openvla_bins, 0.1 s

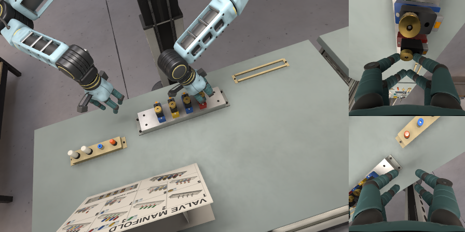R -220 -40 717, 14 43 89, -93 -26 27, 33, tips 18 -24 131, 19 25 131, -19 25 131, -19 -24 131. L 112 -90 747, 53 23 82, -34 -82 45, 22, tips 19 18 130, 19 -20 131, -19 -7 127, -19 6 127. Base. Camera 763, -14 -43 -89

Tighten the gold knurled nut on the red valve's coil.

128 128 128 128 128 128 75 128 128 128 128 128 128 128 128 128 128 128 128 128 128 128 128 128 128 70 128 131 128 128 125 128 128 124 129 128 133 129 128 128 128
